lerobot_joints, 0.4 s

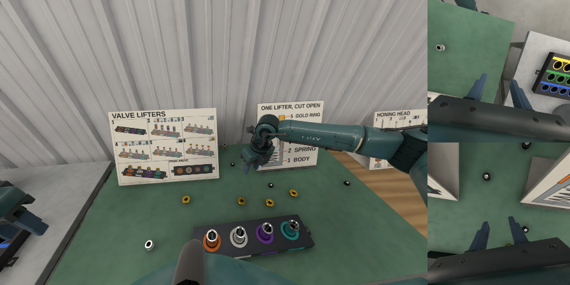R joints 85 48 -94 103 -99 77 36, 478 -205 80, 11 4 -99, 34 -94 0, 42. L joints 97 96 -89 132 -85 97 -144, 289 380 173, 0 0 -100, 0 100 0, 50. Torso joints 421. Base. Head -7 38. Camera 115 -11 512, 78 -10 -62, -12 -99 0
{"right_j1.pos": 84.9, "right_j2.pos": 48.3, "right_j3.pos": -94.3, "right_j4.pos": 103.3, "right_j5.pos": -99.2, "right_j6.pos": 77.5, "right_j7.pos": 36.2, "right_grip.pos": 38, "left_j1.pos": 96.7, "left_j2.pos": 96.0, "left_j3.pos": -88.6, "left_j4.pos": 131.8, "left_j5.pos": -85.0, "left_j6.pos": 96.7, "left_j7.pos": -143.9, "left_grip.pos": 45, "t1.pos": 421.0, "forward.pos": 0.0, "left.pos": 0.0, "turn_left.pos": 0.0, "pan.pos": -7.0, "tilt.pos": 38.0}

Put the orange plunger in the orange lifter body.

{"right_j1.pos": 83.1, "right_j2.pos": 37.4, "right_j3.pos": -92.0, "right_j4.pos": 83.4, "right_j5.pos": -100.6, "right_j6.pos": 69.5, "right_j7.pos": 23.7, "right_grip.pos": 38, "left_j1.pos": 96.8, "left_j2.pos": 95.9, "left_j3.pos": -88.5, "left_j4.pos": 131.8, "left_j5.pos": -84.8, "left_j6.pos": 96.9, "left_j7.pos": -143.9, "left_grip.pos": 45, "t1.pos": 420.1, "forward.pos": 0.0, "left.pos": 0.0, "turn_left.pos": 0.0, "pan.pos": -7.0, "tilt.pos": 38.0}
